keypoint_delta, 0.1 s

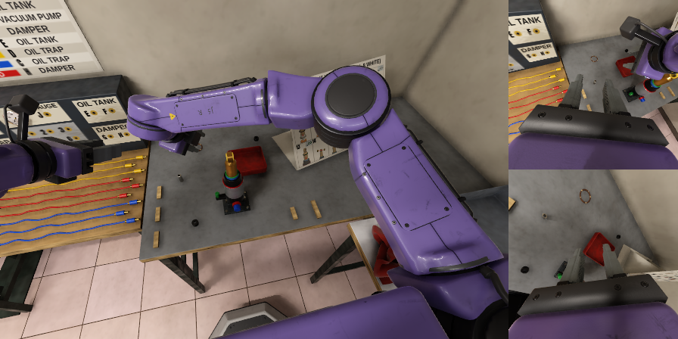R -163 446 437, 13 84 53, 38 -54 76, 36. L -325 361 331, 23 61 76, 96 0 -30, 39. Base. Camera 651, 0 80 60, 100 0 0

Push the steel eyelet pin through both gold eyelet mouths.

R485562494430477531465492513 L500500500 B500500500
